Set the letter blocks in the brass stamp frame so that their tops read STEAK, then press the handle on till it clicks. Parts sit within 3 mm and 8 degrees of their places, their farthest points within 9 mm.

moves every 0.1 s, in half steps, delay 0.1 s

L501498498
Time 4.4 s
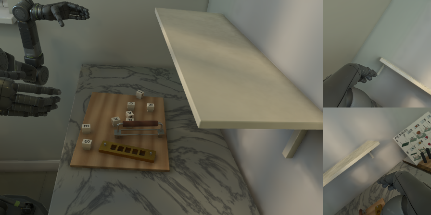C535 R440587381551534579584501446096t515488623i521606624m504606625r487607622l472604602e404606288 L424593519577516438437531429096t515512623i521394624m504394625r487393622l472396602e370672535

B501495500
R501498498 B502484500
B504469500
L500494486 B505456500
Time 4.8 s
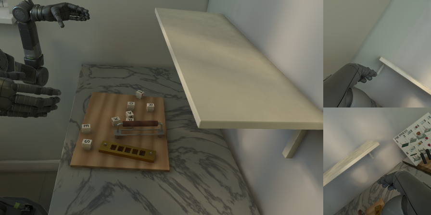C535 R441586379551535579584501446096t515488623i521606624m504606625r487607622l472604602e404606286 L424594517577515438437530429096t515512623i521394624m504394625r487393622l472396602e370672532

R501502484 B506447500
B507443500
B507446500
B505454500
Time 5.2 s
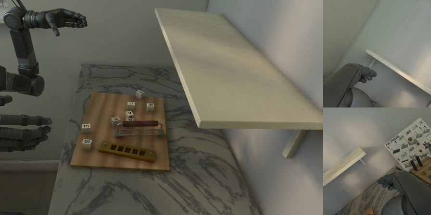C535 R444587353551534579584502446096t515488623i521606624m504606625r487607622l472604602e407607264 L427593491577516438437531429096t515512623i521394624m504394625r487393622l472396602e373672511

B504465500
B502480500
hold
hold
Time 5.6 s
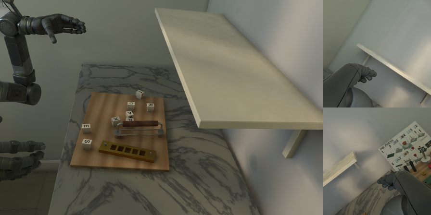C535 R446587339550534579584502446096t515488623i521606624m504606625r487607622l472604602e410606249 L430593478577516439437531429096t515512623i521394624m504394625r487393622l472396602e375673495

hold
hold
hold
hold
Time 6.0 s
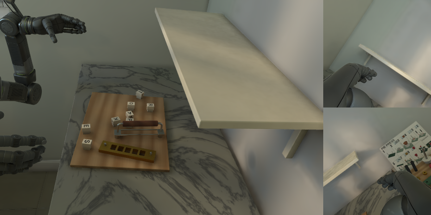C535 R446587342551535579584501446096t515488623i521606624m504606625r487607622l472604602e409607249 L429593480577516438437530429096t515512623i521394624m504394625r487393622l472396602e375672496

hold
hold
hold
hold
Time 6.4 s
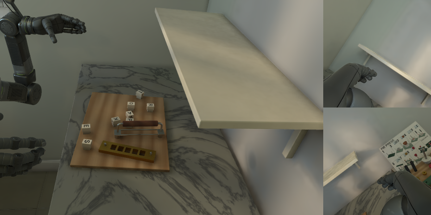C535 R446587341551535579584501446096t515488623i521606624m504606625r487607622l472604602e409607249 L429593480577516438437530429096t515512623i521394624m504394625r487393622l472396602e375672495

hold
Lr500501500
Li501500500m501500500r500518501l500505503
Li502500500r501547490l503533506
Li502500500m502500500r502561461l507560489
Lr502542450l507555459
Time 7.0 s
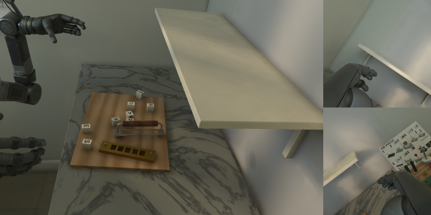C535 R446587341551535579584501446096t515488623i521606624m504606625r487607622l472604602e409607249 L429593480577516438437530429096t515512623i523395624m505394625r488431617l474420609e375672495

Lr501515459l502527455
Ll501504471
Lr500500494l500499491
Lt500498501i500505501m500502500l501499497
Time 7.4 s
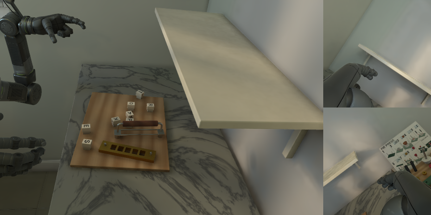C535 R446587341551535579584501446096t515488623i521606624m504606625r487607622l472604602e409607249 L429593480577516438437530429096t515512623i523394624m506394625r489459567l478461562e375672495

L501500498503500499500t500493501i500511501m500508500
L502502494506500499500t500489501i500514501m500512500
L505506489514502497500t500487501i501512500m500512500
L509510484524504497500t500488500i501511500m500512500
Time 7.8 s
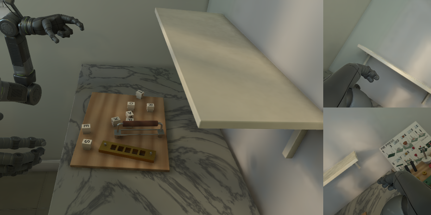C535 R446587341551535579584501446096t515488623i521606624m504606625r487607622l472604602e409607249 L429594479577517439437533430082t515503624i523408626m506404625r490459567l479461560e375673495

L510514478531506497500t500488500i500511500m500512500
L513518475535508495500t500488500i500511500m500512500
L515522474538508495500t500488500i500512500m500512500
L515524474537508496500t500490500i500505500m500512500
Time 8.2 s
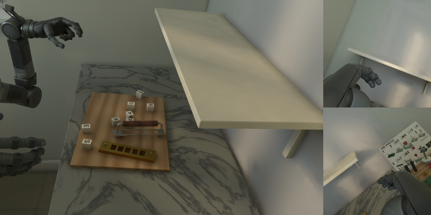C535 R446587341551535579584501446096t515488623i521606624m504606625r487607622l472604602e409607249 L432598475575529441435550443052t515488625i524422626m506419625r490459567l479461560e376675494

L514528473537510496500t500491500i500505500m500505500
L513532475537512496500t500498500m500504500
L513534475537514496500t500497500
L513536475536514498500t500497499i500503499m500504499r500500499l500500499
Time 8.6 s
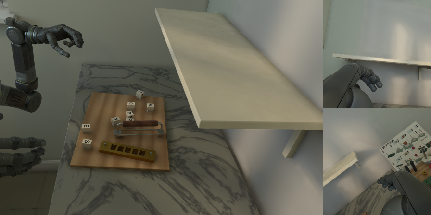C535 R446587341551535579584501446096t515488623i521606624m504606625r487607622l472604602e409607249 L435605470572543445433565464035t515479625i524429626m506428625r490459567l479461560e376678491

L514538473536516498500t500499500i500501500m500501500
L514540473536516498500t500499500
L515542474536518498500i500499500
L515544474534518500500
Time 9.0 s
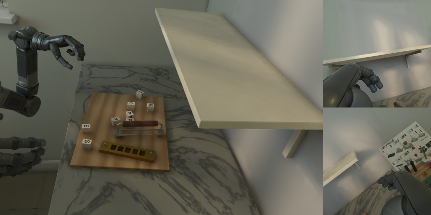C535 R446587341551535579584501446096t515488623i521606624m504606625r487607622l472604602e409607249 L438614464566556450432572490032t515477624i524430626m506430625r490460566l479461559e375682488

L513544475533520498500
L513544475533520498500
L514544473533520501500
L515546474533522501500
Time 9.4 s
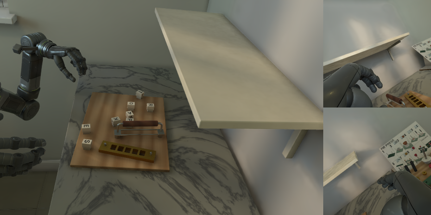C535 R446587341551535579584501446096t515488623i521606624m504606625r487607622l472604602e409607249 L440625459560567456433572518032t515477624i524430625m506430625r490460566l479461559e375684486

L515544474530524502500
L513544475530524502500e506498502
L513542475530524502500
L515542474529524503500
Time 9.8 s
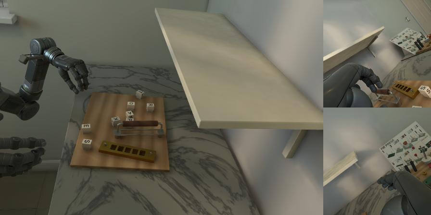C535 R446587341551535579584501446096t515488623i521606624m504606625r487607622l472604602e410607249 L443635454552577464438563546032t515477624i524430625m506430625r490460566l479461559e374684486

L515540474528524505500
L514540473528526505500
L514536473528528505500
L515534474527528507500
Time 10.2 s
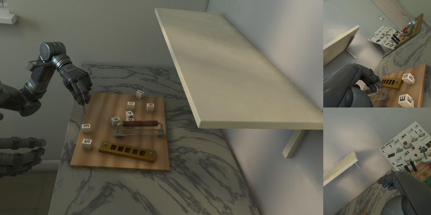C535 R446587341551535579584501446096t515488623i521606624m504606625r487607622l472604602e410607249 L446644449543586472447549569032t515477624i524430625m506430625r490460566l479461559e376681489

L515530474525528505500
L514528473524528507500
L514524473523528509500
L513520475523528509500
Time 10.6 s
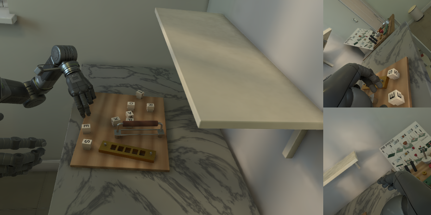C535 R446587341551535579584501446096t515488623i521606624m504606625r487607622l472604602e410607249 L449652443533593481461531587032t515477624i524430625m506430625r490460566l479461559e380673494

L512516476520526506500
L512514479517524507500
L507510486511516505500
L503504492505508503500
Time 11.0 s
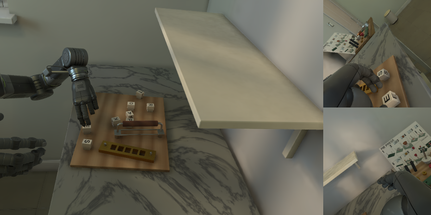C535 R446587341551535579584501446096t515488623i521606624m504606625r487607622l472604602e410607249 L452656439525596490477516596032t515477624i524430625m506430625r490460566l479461559e389665497

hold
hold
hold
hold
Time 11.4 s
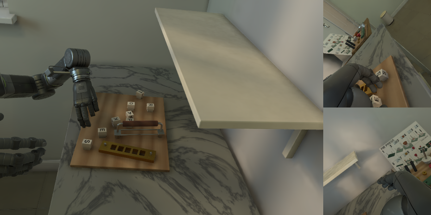C535 R446587341551535579584501446096t515488623i521606624m504606625r487607622l472604602e410607249 L452656439523597490478515596032t515477624i524430625m506430625r490460566l479461559e391664497

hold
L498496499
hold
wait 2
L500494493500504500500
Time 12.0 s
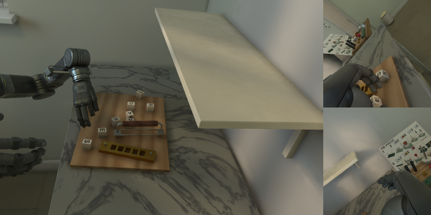C535 R446587341551535579584501446096t515488623i521606624m504606625r487607622l472604602e410607249 L452656439523597490478515596032t515477624i524430625m506430625r490460566l479461559e391664497

L504490481500508500500
L510490458500518500500
L516492435500528500500e569504463
L520498426501532498500e575510452
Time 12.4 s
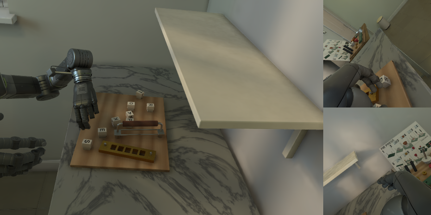C535 R446587341551535579584501446096t515488623i521606624m504606625r487607622l472604602e410607249 L453655432522597488488515598032t515477624i524430625m506430625r490460566l479461559e396664495

L519504428501530498500
L511508449500520500500
L504506473498512499500
L501502491
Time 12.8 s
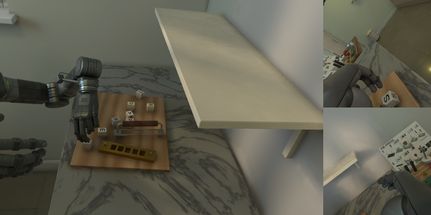C535 R446587341551535579584502446096t515488623i521606624m504606625r487607622l472604602e409606249 L457656419520597485506514599032t515477624i524430625m506430625r490460566l479461559e410665486

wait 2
L497498501
L497500501
L497504501
L496510502
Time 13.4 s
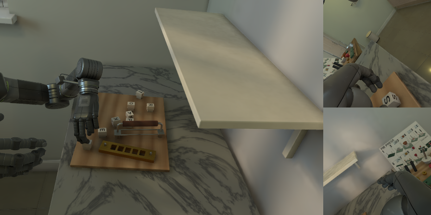C535 R446587341551535579584502446096t515488623i521606624m504606625r487607622l472604602e409606249 L457656419520597484508515599032t515477624i524430625m506430625r490460566l479461559e410666485

L496516502
L497522501t500498500i500502500m500502500
L497522501t500496499i500501500
L497518501499500502500t500498500i500501500m500502500
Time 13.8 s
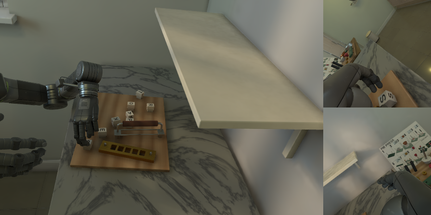C535 R446587341551535579584502446096t515488623i521606624m504606625r487607622l472604602e409606249 L457660419520597484508515599031t515476624i524430625m506430625r490460566l479461559e408668485

L500510500t500496500i500504500m500505500
L500504500m500505500
Lt500496500i500504500m500505500
Lt500496500i500504500m500505500
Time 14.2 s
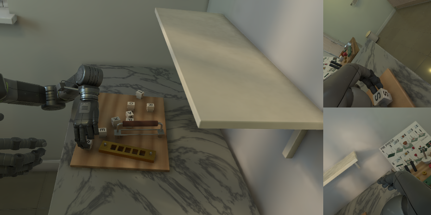C535 R446587341551535579584502446096t515488623i521606624m504606625r487607622l472604602e409606249 L457663419519597483507516598022t515472624i524434625m506435625r490460566l479461559e406669486

Lt500501500i500504500m500500499
Lt500499500i499500500m500502499
Lt500491498i499502499m500505498r500500499
Lt501483495i499506498m500508497r500500497l500500497
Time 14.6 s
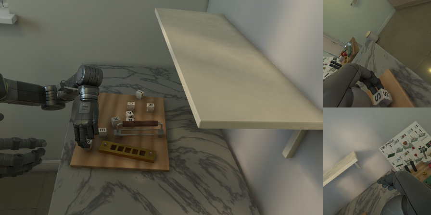C535 R446587341551535579584502446096t515488623i521606624m504606625r487607622l472604602e409606249 L457663419519597483507516598021t515473625i524437625m506437625r490460566l479461559e406669486

Lt502479493i499509497m500510496l501500497
L497488501r500500497
L497474501t501481494i499509497r500500497l501499498
L500460500500498500500m499510496l501499498
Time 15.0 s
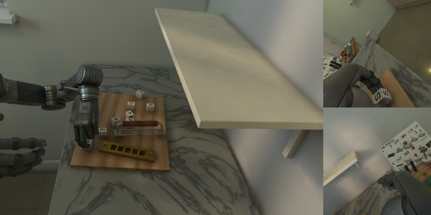C535 R446587341551535579584502446096t515488623i521606624m504606625r487607622l472604602e409607249 L457662419519597483507516598017t516470624i523437625m507437625r490460562l479461557e407669486

L501454498500496500500r500499497l500500498
L506462499500488500500l500500498
L510476500499478502500
L512488501497470501500r500499497l500499498
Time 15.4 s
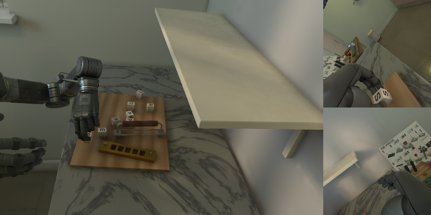C535 R446587341551535579584502446096t515488623i521606624m504606625r487607622l472604602e409606249 L458654419520597484503516599017t516470624i524437625m506438625r490459559l479460554e411664485

L514494500497466501500
L514498500497464501500
L517498500497462501500r500499499l500499499
L517498500497462501500
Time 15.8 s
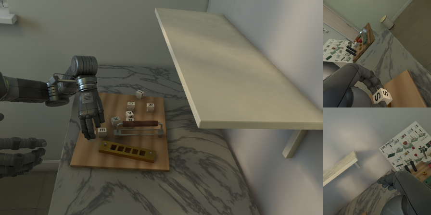C535 R446587341551535579584502446096t515488623i521606624m504606625r487607622l472604602e409606249 L461653419522597487479517596017t516470624i524437625m506438625r490458557l478459552e409664487

L517498500497464501500
L517498500497462501500
L517496500497462501500
L516496499497464501500e511504491
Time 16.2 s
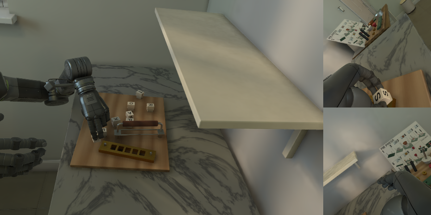C535 R446587341551535579584502446096t515488623i521606624m504606625r487607622l472604602e409606249 L465653419524597492453519586017t516470624i524437625m506438625r490457556l478458551e409664487

L516498499498464499500
L517498500498462499500
L517498500498462499500
L517498500497462501500
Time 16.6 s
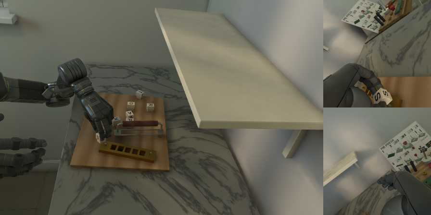C535 R446587341551535579584502446096t515488623i521606624m504606625r487607622l472604602e410607249 L469653419526597497432520570017t516470624i524437625m506438625r490457556l478458551e411664486

L517498500496462499500
L517498500497464498500
L517496497498464499500
L521498495498464499500
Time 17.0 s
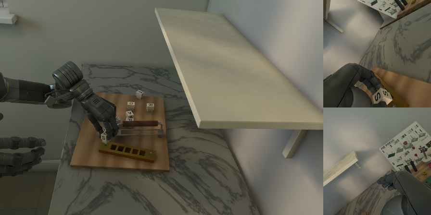C535 R445587342550534579584501446096t515488623i521606624m504606625r487607622l472604602e410607249 L473653420526597502415522548017t516470624i524437625m506438625r490457556l478458551e415664483

L507504500502498501500 B500500500
hold
hold
hold
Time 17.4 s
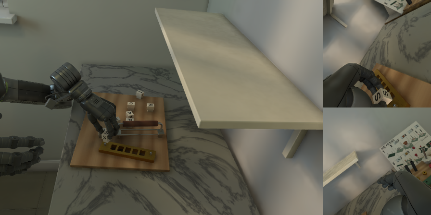C535 R445587342550534579584501446096t515488623i521606624m504606625r487607622l472604602e410607249 L473653421526597504412522543017t516470624i524437625m506438625r490457556l478458551e415664482

hold
L504500501
Le497484515
Le496472524
Le493470524
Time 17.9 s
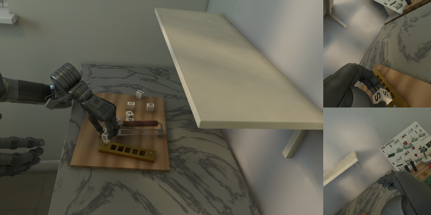C535 R446587341551534579584501446096t515488623i521606624m504606625r487607622l472604602e410607249 L473653420526597504413521544017t516470624i524437625m506438625r490457556l478458551e415663483

hold
hold
hold
hold
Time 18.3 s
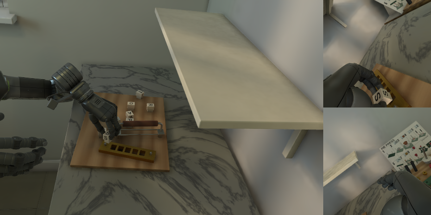C535 R446587342550534579584501446096t515488623i521606624m504606625r487607622l472604602e410607249 L474653421526597504413521544017t516470624i524437625m506438625r490457556l478458551e414659486

hold
Le495474518
Le489448536
L497496501e486434541
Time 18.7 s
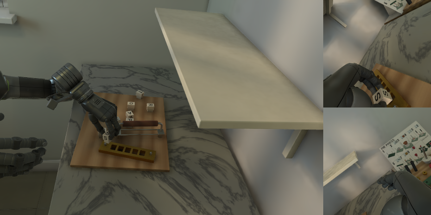C535 R446587341550535579584502446096t515488623i521606624m504606625r487607622l472604602e410607249 L474653421526597504413521544017t516470624i524437625m506438625r490457556l478458551e414657488

Le484434537
Le484438530
Le486438527
Le487442523
